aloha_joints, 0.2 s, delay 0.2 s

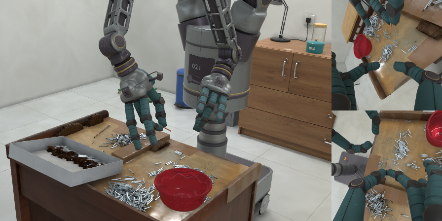R joints -14 72 -5 72 17 54 -10, 679 160 150, -31 41 -86, 94 27 -21, 1, tips 0 -16 231, 37 132 229, 0 13 234, -37 132 229. L joints -13 64 -34 141 -6 -66 43, 588 282 134, 69 7 -72, -57 -57 -60, 42, tips 0 36 208, 37 -164 207, 0 -34 210, -37 -164 207. Torso joints 172. Camera 1824 1072 757, -74 -57 -35, -62 78 3
[-0.231, 1.121, -0.601, 2.455, -0.105, -1.148, 0.743, 0.21, 0.000, 0.036, 0.208, 0.037, -0.164, 0.207, 0.000, -0.034, 0.210, -0.037, -0.164, 0.207, -0.248, 1.261, -0.094, 1.252, 0.299, 0.938, -0.176, 0.00, 0.000, -0.016, 0.231, 0.037, 0.132, 0.229, 0.000, 0.013, 0.234, -0.037, 0.132, 0.229, 0.172]

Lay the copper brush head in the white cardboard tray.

[-0.113, 0.921, -0.682, 2.467, -0.275, -0.964, 0.824, 0.22, 0.000, 0.039, 0.208, 0.037, -0.164, 0.207, 0.000, -0.036, 0.210, -0.037, -0.164, 0.207, -0.334, 1.179, -0.202, 1.345, 0.323, 0.804, 0.041, 0.00, 0.000, -0.012, 0.230, 0.037, 0.132, 0.229, 0.000, 0.007, 0.231, -0.037, 0.132, 0.229, 0.173]
